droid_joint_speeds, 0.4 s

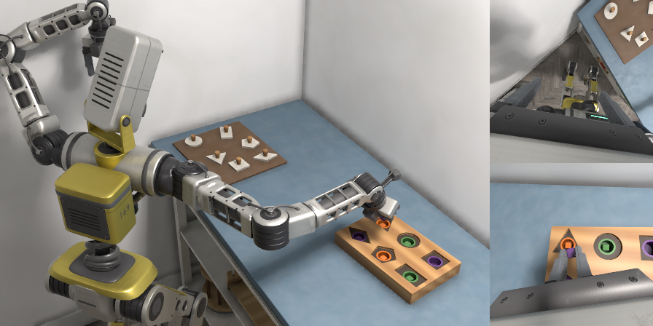R joints 80 118 -82 86 -75 55 -18, 281 -699 101, 56 -17 -81, -30 -95 -1, 17. L joints 162 37 -112 98 -32 108 -121, 281 160 378, 0 0 -100, 0 -100 0, 110. Torso joints 294. Base. Camera -1077 -863 1214, 75 32 -58, 39 -92 -1

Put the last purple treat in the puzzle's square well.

[0.02, -0.24, 0.00, -0.93, 0.09, 0.09, -0.25, 0.87, 0.00, -0.01, 0.00, -0.02, 0.00, 0.02, -0.01, 0.00, -0.006, 0.000, 0.000, 0.000]
